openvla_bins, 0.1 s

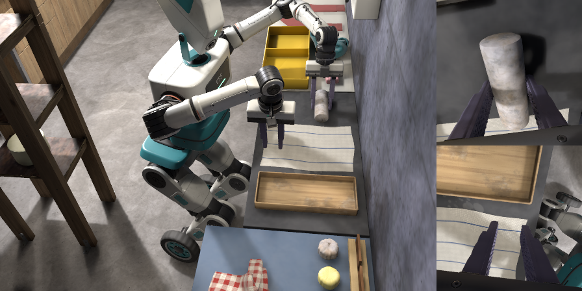R 164 -6 1273, 13 61 78, -97 -7 22, 34. L 384 -148 1574, 4 89 45, 98 5 -19, 49. Base. Camera 1915, -10 -72 -69

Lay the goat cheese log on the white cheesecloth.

127 129 131 128 128 128 68 124 128 120 128 128 128 93 128 128 128
